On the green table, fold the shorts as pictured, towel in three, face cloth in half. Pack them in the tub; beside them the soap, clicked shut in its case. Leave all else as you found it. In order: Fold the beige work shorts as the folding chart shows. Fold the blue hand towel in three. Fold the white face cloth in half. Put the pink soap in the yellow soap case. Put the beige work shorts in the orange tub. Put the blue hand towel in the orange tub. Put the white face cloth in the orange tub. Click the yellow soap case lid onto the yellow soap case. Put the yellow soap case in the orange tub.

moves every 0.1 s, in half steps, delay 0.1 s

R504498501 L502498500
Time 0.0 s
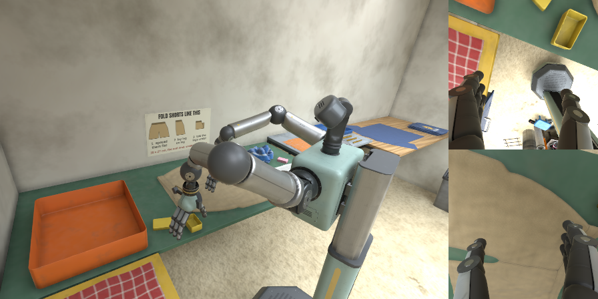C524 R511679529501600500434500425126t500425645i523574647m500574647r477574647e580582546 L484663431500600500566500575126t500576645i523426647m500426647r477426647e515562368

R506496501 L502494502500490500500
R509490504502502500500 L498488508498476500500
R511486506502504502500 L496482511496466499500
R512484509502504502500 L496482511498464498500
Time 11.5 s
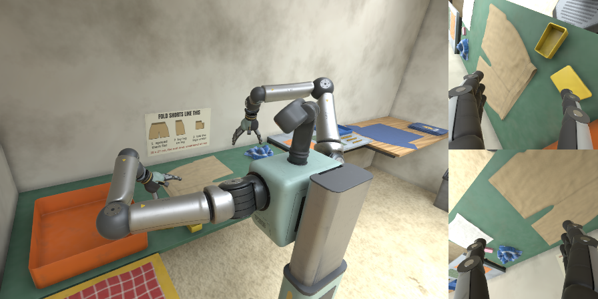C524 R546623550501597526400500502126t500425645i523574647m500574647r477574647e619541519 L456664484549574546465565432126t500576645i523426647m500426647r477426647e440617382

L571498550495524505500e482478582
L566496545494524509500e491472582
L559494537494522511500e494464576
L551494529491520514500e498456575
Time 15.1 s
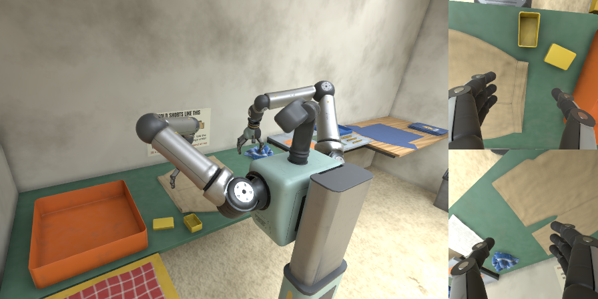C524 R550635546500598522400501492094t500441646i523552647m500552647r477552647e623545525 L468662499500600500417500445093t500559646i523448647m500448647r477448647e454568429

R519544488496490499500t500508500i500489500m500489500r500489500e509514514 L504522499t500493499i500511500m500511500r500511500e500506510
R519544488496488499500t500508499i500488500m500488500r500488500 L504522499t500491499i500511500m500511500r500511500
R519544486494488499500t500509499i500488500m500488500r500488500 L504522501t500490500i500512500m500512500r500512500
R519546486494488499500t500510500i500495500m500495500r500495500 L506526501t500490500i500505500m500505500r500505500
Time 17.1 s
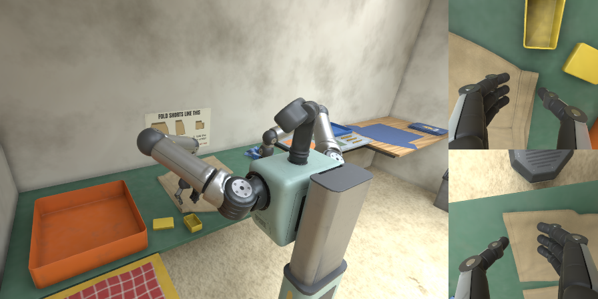C524 R569686532499600503413500450049t500466645i523532647m500532647r477532647e633578547 L471689501500600500417500445048t500534645i523469646m500469646r477469646e450583438

R512528490496492499500 L502516498
R508524490498494500500 L502512498
R508522491498496500500e500524508 L502510498
R507512495498496500500e503518505
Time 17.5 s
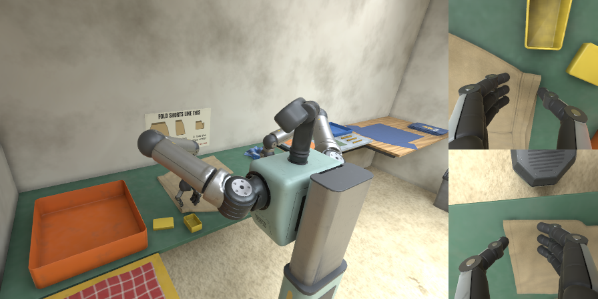C524 R571692531500600500416500446049t500466645i523532647m500532647r477532647e633583549 L472692501500600500417500445048t500534645i523469646m500469646r477469646e450585439

R504504499500498500500e502510502
R500498498
hold
hold
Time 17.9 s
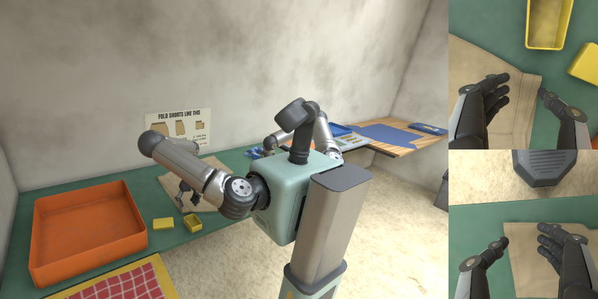C524 R572693530500600500417500445049t500466645i523532647m500532647r477532647e634585549 L472693501500600500417500445048t500534645i523469646m500469646r477469646e450586440

hold
R498498500
L498500498
R498498498
hold
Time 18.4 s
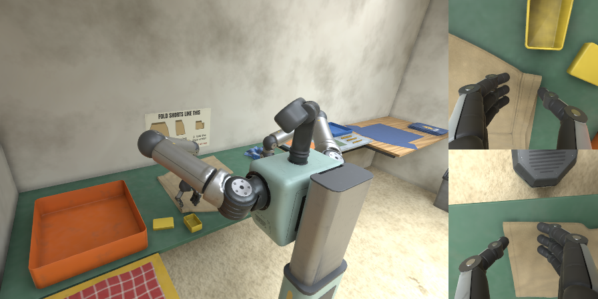C524 R572693531500600500417500445049t500466645i523532647m500532647r477532647e633585549 L471693501500600500417500445048t500534645i523469646m500469646r477469646e450586439

hold
hold
R500504498 L502504498
R500510498 L502508498
R502514498 L504514501
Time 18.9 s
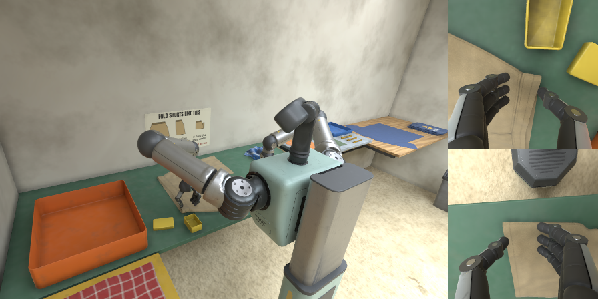C524 R572693530500600500417500445049t500466645i523532647m500532647r477532647e633585550 L471693501500600500417500445048t500534645i523469646m500469646r477469646e450586440

R502516498 L504516501
R502518498 L504518499
R500518498e496524507 L504518499
R500518498e498530508 L504518499
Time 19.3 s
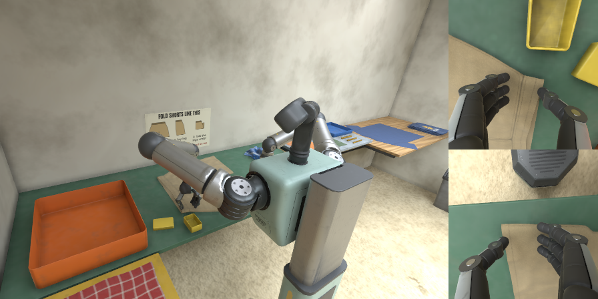C524 R572697530500600500417500445049t500466645i523532647m500532647r477532647e632588550 L472697501500600500417500445048t500534645i523469646m500469646r477469646e450589441

R500518498e497526505 L504516499
R502514498e497520503 L504514499
R503510497 L502512498
R500506498
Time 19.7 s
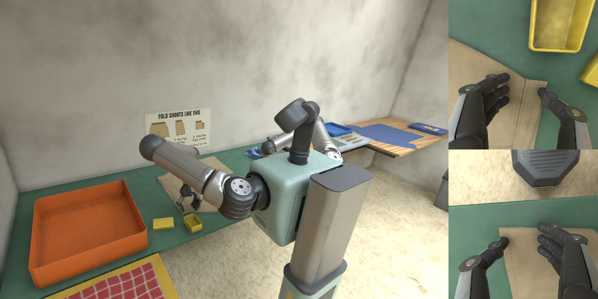C524 R572701530500600500417500445049t500466645i523532647m500532647r477532647e632593552 L473701502500600500417500445048t500534645i523469646m500469646r477469646e450591442

hold
Li500498501m500498501r500498501
hold
Rt500501500
R500502498 Li500498501
R500504498t500502500i500498500m500499500r500498500 L502504498t500498500i500501500m500501500r500501500
R498504498t500504500m500498500 L504504499t500496500
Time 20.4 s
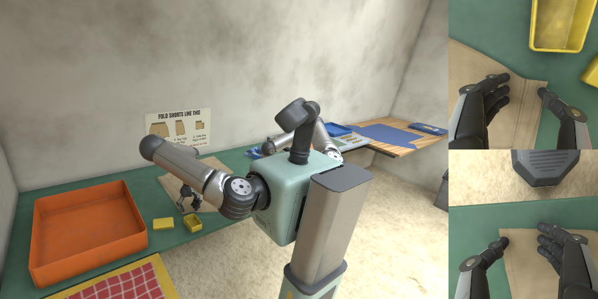C524 R572702530500600500417500445048t500466645i523532647m500532646r477532646e632594552 L473701502500600500417500445047t500534645i523469646m500469646r477469647e450591442

R497504497t500513497i500493499m500494499r500494499 L506504499t500488498i500506499m500506499r500506499
R495502495t500522494i500489498m500489498r500489498 L506504501t500480494i500510498m500510498r500510498
R497502495t500525492i500486497m500487497r500487497 L506504501t500475491i500513497m500513497r500513497
R497502495t500520493i500488497m500487497r500487497 L504502499t500479492i500513497m500513497r500513497
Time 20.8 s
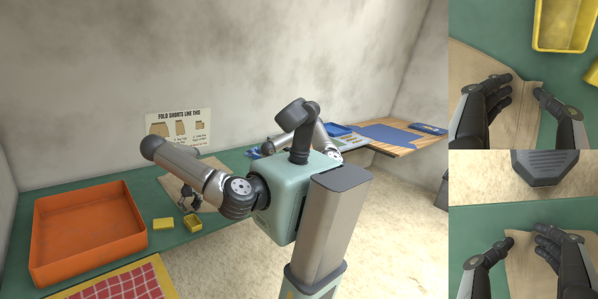C524 R571702530499600500417500445029t500479642i523524645m500525645r477525645e631594552 L474701502500600500417500445029t500522642i523475645m500475645r477475645e450591443

R497500495t500514495i500490498m500488498r500489498 L504502499500500500500t500485495i500511498m500511498r500511498
R497498495t500506499i500493499r500492499 L506500499t500492499i500508499m500508499r500509499
R497498495t500501502i500496501m500495501r500495501 L504498499t500497501m500506500
R497500495t500498503 L504498501t500500502i500503501r500505500
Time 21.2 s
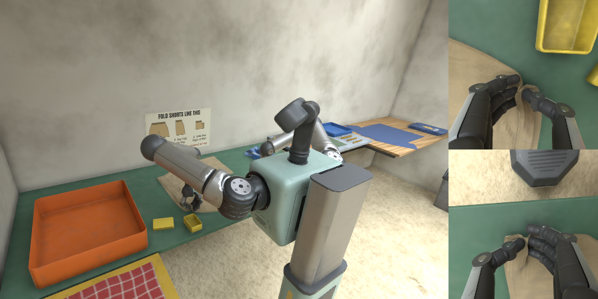C524 R570702529500600500417500445003t500494637i523513643m500515644r477513643e630594552 L475702503500600500417500445004t500507638i523486643m500485644r477485644e450591444

R495500495t500498503 L506500501t500500502m500504500
R495500495 L506500501i500502501m500504500r500503500
R495500495i500499500m500497500r500499500 L506500501t500496500i500503500m500505500r500504500
R497500495t500503500i500497500m500496500r500498500 L506500501t500492497i500505499m500507499r500506499
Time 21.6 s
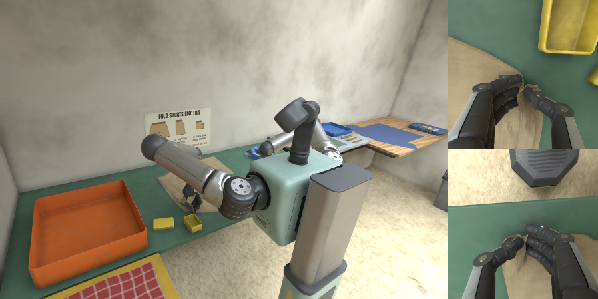C524 R569702528500600500417500445004t500492640i523512644m500513645r477511644e628594552 L476701503500600500417500445004t500509641i523489644m500487645r477488644e451591445

R497502495t500506498i500496499m500494499r500496499 L506500501t500490496i500506499m500508498r500507499
R495502495t500513494i500492498m500491497r500493498 L506500501t500487494i500507498m500510497r500508498
R495502495t500514494i500492498m500490497r500492498 L506502501t500486494i500507498m500511497r500507498
R495502495t500513494m500490497 L506502501i500506498r500506498
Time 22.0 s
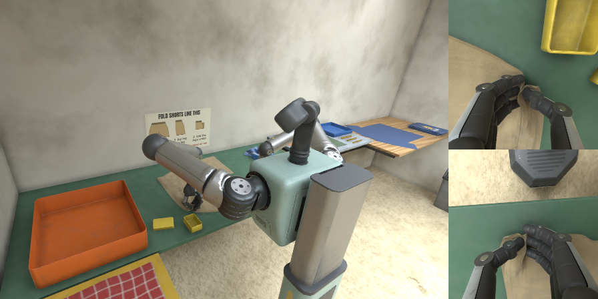C524 R568702528500600500417500445000t500494640i523506643m500512645r477507643e627594552 L477701504500600500417500445001t500507640i523494644m500488645r477494644e451591445

Rt500513494i500496499m500489497r500495499 L506502501t500487493i500505498m500512496r500505498
R498502498i500497499m500487496r500496499 Lt500486493i500505499m500513496
R498502498t500513493r500496499 Lr500504499
Ri500498500r500496499
Rt500514493 Li500505498m500514495r500504499
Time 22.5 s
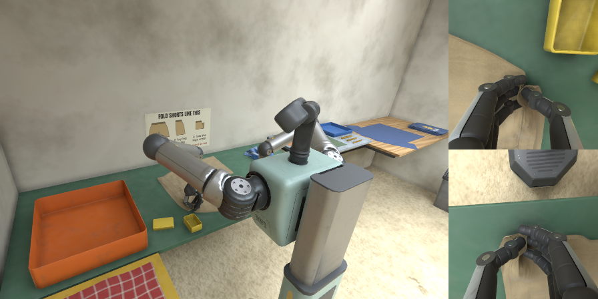C524 R567702527500600500417500445000t500495641i523500642m500512646r477503643e626594552 L477701504500600500417500445001t500506641i523496644m500487646r477497643e452592446

Rr500496499 Lt500486492m500515495r500505498
Rm500486495
Rt500514492i500499499m500485495r500495498 Lt500485492
R500500498t500515492i500498500 L500502498
R498490502 L500496498
R495476505i500499500 L500490500
R494464509i500499499m500483494r500496498 L500484502e505488503
